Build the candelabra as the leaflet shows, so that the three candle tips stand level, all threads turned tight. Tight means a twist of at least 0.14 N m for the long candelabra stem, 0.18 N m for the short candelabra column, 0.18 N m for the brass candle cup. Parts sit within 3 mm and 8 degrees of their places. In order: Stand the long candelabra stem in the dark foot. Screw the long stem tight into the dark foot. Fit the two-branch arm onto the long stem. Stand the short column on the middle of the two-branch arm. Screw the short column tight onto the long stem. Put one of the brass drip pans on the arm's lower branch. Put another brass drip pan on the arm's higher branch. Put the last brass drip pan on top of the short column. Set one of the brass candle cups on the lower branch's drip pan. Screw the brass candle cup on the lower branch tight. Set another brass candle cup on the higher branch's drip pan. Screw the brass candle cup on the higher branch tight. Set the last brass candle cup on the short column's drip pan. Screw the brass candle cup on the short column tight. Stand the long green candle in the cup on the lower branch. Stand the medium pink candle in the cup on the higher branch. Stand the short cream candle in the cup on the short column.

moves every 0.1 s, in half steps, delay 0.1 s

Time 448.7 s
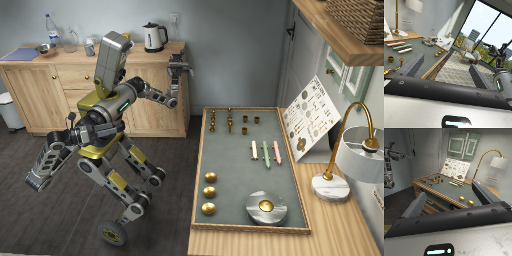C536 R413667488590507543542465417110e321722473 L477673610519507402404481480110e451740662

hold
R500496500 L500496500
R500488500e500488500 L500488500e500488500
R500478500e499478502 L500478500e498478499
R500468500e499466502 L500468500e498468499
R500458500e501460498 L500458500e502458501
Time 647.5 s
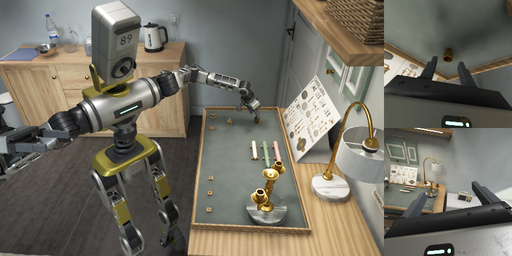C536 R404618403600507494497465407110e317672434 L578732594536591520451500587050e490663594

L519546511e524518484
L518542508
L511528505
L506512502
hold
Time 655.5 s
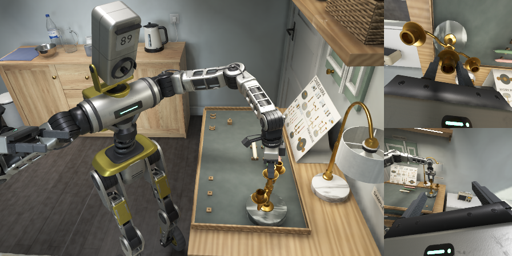C536 R404618403600507494497465407110e317672434 L562690438503600499509501600041e536628506

L499500502500406509500e497496488
L500500500499404502500
L500500500500404500500
L500502500500404500500
L500500500500406500500e498490499
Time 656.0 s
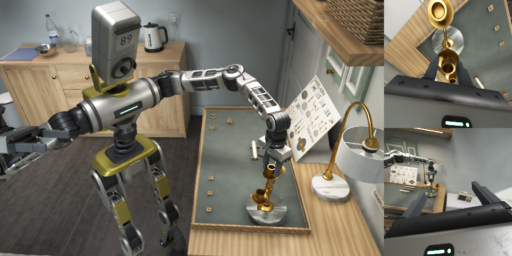C536 R404618403600507494497465407110e317672434 L562690438499600500430500571041e536628505

L500498500501420498500
L500498500501442498500
L500502500500466500500
hold
hold
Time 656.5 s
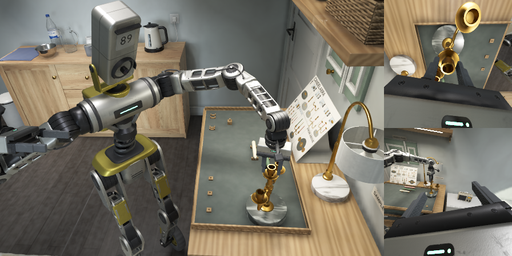C536 R404618403600507494497465407110e317672434 L562690438500600500405500532041e535626505

L500500500500500500500
hold
L500500500500500500460
hold
L500498500500526500500
L502498501500570500500
L500500500500602500500e500502500
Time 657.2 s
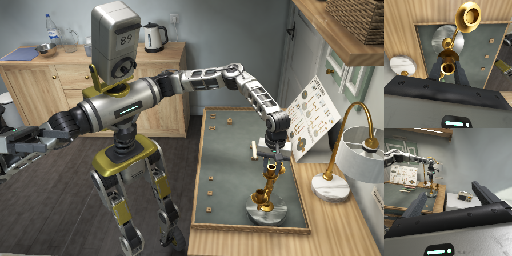C536 R404618403600507494497465407110e317672434 L562690438500600500411500545029e536627505

L500500500500612500500
L500500500500614500500
L502500501500614500500
L500500500500616500500e500502500
L500500500500616500500
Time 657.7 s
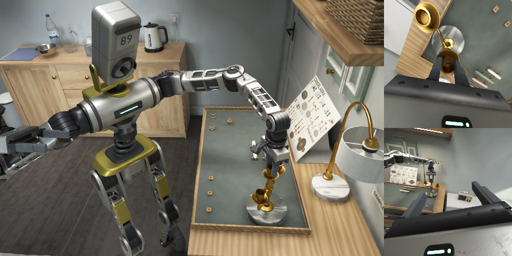C536 R404618403600507494497465407110e317672434 L562690438499600500492500600029e536628505

L500500500500614500500
L502500501500614500500
L500500500500616500500e500502500
L500500500500616500500
L500500500498614499500
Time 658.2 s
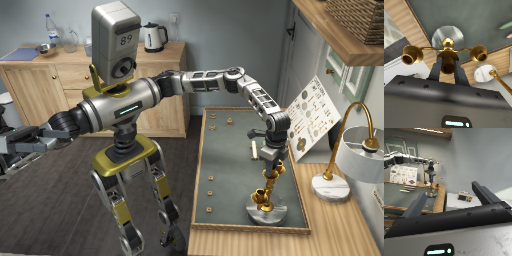C536 R404618403600507494497465407110e317672434 L562690438500600500582500557029e536630505

L500500500498614499500
L501500498500614500500e499504502
L501500498500614500500
L500500500500616500500
L500500500498616499500e502500501
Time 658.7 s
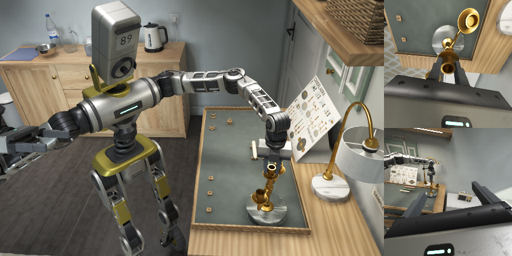C536 R404618403600507494497465407110e317672434 L562690438500600500591500458029e537632505

L500500500500616500500
L500500500500614500500
L500500500500614500500
L500500500500614500500e500500500
L500500500500616500500
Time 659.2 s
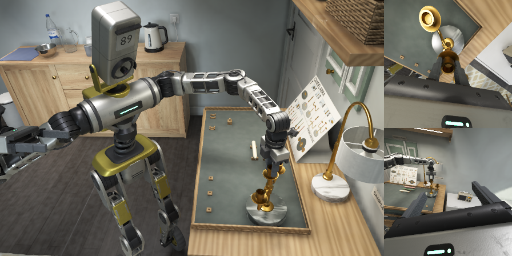C536 R404618403600507494497465407110e317672434 L562690438500600500508500400029e537633505

L500500500500616500500
L500500500500590500512
L500500500500546500500
hold
hold
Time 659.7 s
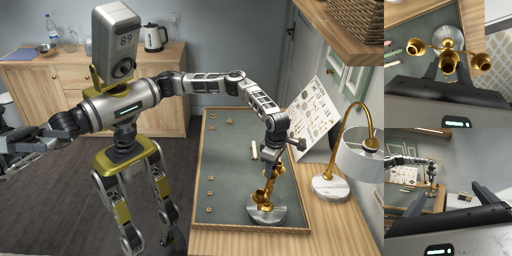C536 R404618403600507494497465407110e317672434 L562690438500600500440500420041e537634506

L500500500500478500500
L500500500500440500500e499492497
L500500500500408500500
L501498498500392500500
L500500500500388500500e499496502
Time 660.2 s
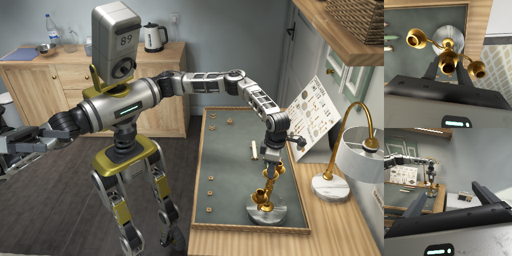C536 R404618403600507494497465407110e317672434 L562690438500600500483500401041e537633505

L500500500500386500500
L500500500500386500500
L500502500500386500500e498494499
L500500500500386500500
L500498500500384500500
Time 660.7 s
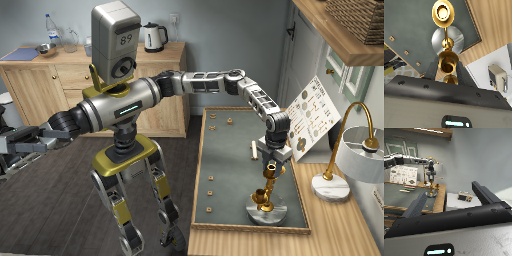C536 R404618403600507494497465407110e317672434 L562690438500600500577500436041e537632505

L500498500500384500500e498490499
L500502500500386500500
L500500500500386500500
L500500500500386500500
L500500500500384500500e498492499
